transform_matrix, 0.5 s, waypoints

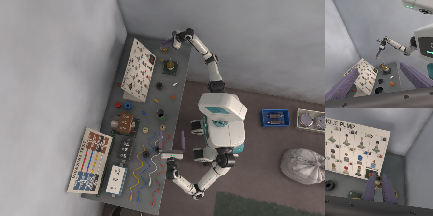R 399 -642 224, 72 -12 -68, -15 -99 1, 17. L 373 52 354, -5 -100 -7, -97 6 -21, 128. Base. Camera 378 350 1912, 3 -28 -96, -100 5 -4
right matrix: 0.674 -0.151 0.723 0.399 -0.097 -0.988 -0.116 -0.642 0.732 0.008 -0.681 0.224; gripper: 0.017
left matrix: -0.218 -0.975 -0.047 0.373 -0.058 0.061 -0.996 0.052 0.974 -0.215 -0.070 0.354; gripper: 0.128
base: 0.000 0.000 0.000

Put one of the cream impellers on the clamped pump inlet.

right matrix: 0.681 -0.081 0.727 0.348 -0.054 -0.997 -0.060 -0.556 0.730 0.001 -0.684 0.203; gripper: 0.012
left matrix: -0.218 -0.975 -0.046 0.373 -0.058 0.060 -0.996 0.052 0.974 -0.215 -0.070 0.354
